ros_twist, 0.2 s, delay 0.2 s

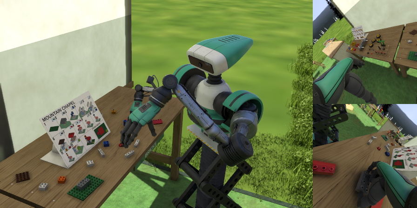R 136 -599 795, 0 0 -100, 63 78 0, 40, tips 16 9 115, 15 84 115, 6 44 74, -10 41 66, -21 40 59. L 543 230 1239, 0 0 -100, -100 0 0, 96, tips 15 12 123, 21 -106 124, 4 -106 125, -13 -107 122, -28 -104 102. Base. Camera 945 1037 1798, -45 -78 -43, -87 49 3

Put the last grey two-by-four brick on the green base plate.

right_twist: {linear: {x: 0.000, y: 0.000, z: 0.000}, angular: {x: 0.00, y: 0.00, z: 0.00}}
right_gripper: {position: 0.024}
right_thumb: {thumb_x: 0.000, thumb_y: 0.012, thumb_z: -0.001}
right_index: {index_x: 0.000, index_y: -0.014, index_z: -0.004}
right_middle: {middle_x: 0.000, middle_y: 0.000, middle_z: -0.008}
right_ring: {ring_x: 0.000, ring_y: 0.000, ring_z: -0.007}
right_little: {little_x: 0.005, little_y: 0.000, little_z: -0.007}
left_twist: {linear: {x: 0.000, y: 0.000, z: 0.000}, angular: {x: 0.00, y: 0.00, z: 0.00}}
left_gripper: {position: 0.096}
left_thumb: {thumb_x: 0.000, thumb_y: 0.000, thumb_z: 0.000}
left_index: {index_x: 0.000, index_y: 0.000, index_z: 0.000}
left_middle: {middle_x: 0.000, middle_y: 0.000, middle_z: 0.000}
left_ring: {ring_x: 0.000, ring_y: 0.000, ring_z: 0.000}
left_little: {little_x: 0.000, little_y: 0.000, little_z: 0.000}
cmd_vel: {linear: {x: 0.000, y: 0.000}, angular: {z: 0.00}}
